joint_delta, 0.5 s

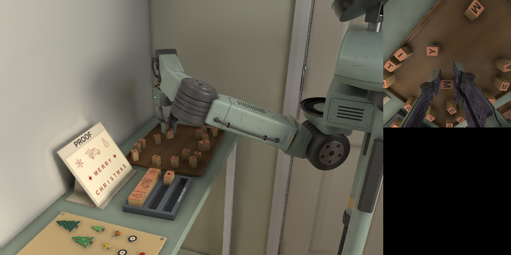R joints -35 111 89 91 69 90 -20, 749 -114 78, 0 0 -100, -59 -80 0, 21. Torso joints 585. Base. Camera 170 936 633, 38 -82 -42, -91 -42 0

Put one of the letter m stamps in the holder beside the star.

R392497441570484515241479
